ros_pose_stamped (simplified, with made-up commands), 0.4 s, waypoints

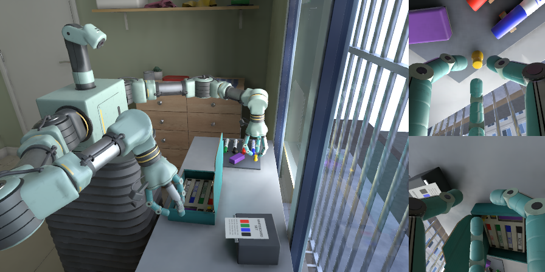R 408 -302 159, 34 0 -94, -66 71 -24, 39, tips 0 -28 146, 24 14 146, -24 14 146. L 636 213 51, 4 -3 -100, 25 97 -2, 29, tips 0 22 146, 19 -11 146, -19 -12 146. Base. Camera 573 -820 626, -14 89 -44, 99 15 -2
right_pose: {position: {x: 0.4078, y: -0.3025, z: 0.1586}, orientation: {x: -0.376, y: 0.910, z: -0.067, w: 0.161}}
right_gripper: {position: 0.0392}
right_thumb: {thumb_x: 0.0000, thumb_y: -0.0282, thumb_z: 0.1465}
right_index: {index_x: 0.0237, index_y: 0.0137, index_z: 0.1463}
right_middle: {middle_x: -0.0237, middle_y: 0.0137, middle_z: 0.1463}
left_pose: {position: {x: 0.6360, y: 0.2130, z: 0.0514}, orientation: {x: 0.125, y: 0.992, z: -0.014, w: 0.020}}
left_gripper: {position: 0.0287}
left_thumb: {thumb_x: 0.0000, thumb_y: 0.0223, thumb_z: 0.1463}
left_index: {index_x: 0.0194, index_y: -0.0110, index_z: 0.1461}
left_middle: {middle_x: -0.0192, middle_y: -0.0117, middle_z: 0.1461}
base: {forward: 0.0000, left: 0.0000, turn_left: 0.000}

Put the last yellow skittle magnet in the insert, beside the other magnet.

right_pose: {position: {x: 0.4078, y: -0.3026, z: 0.1585}, orientation: {x: -0.376, y: 0.910, z: -0.067, w: 0.162}}
right_gripper: {position: 0.0396}
right_thumb: {thumb_x: 0.0000, thumb_y: -0.0280, thumb_z: 0.1460}
right_index: {index_x: 0.0240, index_y: 0.0138, index_z: 0.1464}
right_middle: {middle_x: -0.0240, middle_y: 0.0138, middle_z: 0.1464}
left_pose: {position: {x: 0.6362, y: 0.2129, z: 0.0375}, orientation: {x: 0.125, y: 0.992, z: -0.014, w: 0.020}}
left_gripper: {position: 0.0286}
left_thumb: {thumb_x: 0.0000, thumb_y: 0.0219, thumb_z: 0.1463}
left_index: {index_x: 0.0189, index_y: -0.0106, index_z: 0.1461}
left_middle: {middle_x: -0.0187, middle_y: -0.0113, middle_z: 0.1461}
base: {forward: -0.0001, left: 0.0000, turn_left: 0.000}
